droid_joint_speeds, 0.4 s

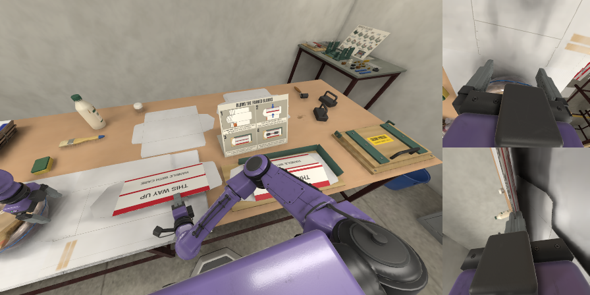R joints 67 0 58 102 -52 123 -12, 418 89 913, 95 13 -30, -30 1 -95, 2. L joints 98 67 57 62 -51 -82 -78, 514 580 933, 0 0 -100, -100 4 0, 94. Torso joints 833. Base. Head -17 50. Camera 124 -22 1545, 62 -19 -76, -29 -96 0

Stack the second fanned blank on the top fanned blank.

[0.21, -0.02, -0.28, 0.11, -0.44, 0.45, -0.12, 0.99, 0.00, 0.00, 0.00, 0.01, 0.00, 0.00, 0.00, 0.00, 0.000, 0.000, 0.000, 0.000, 0.00, 0.00]
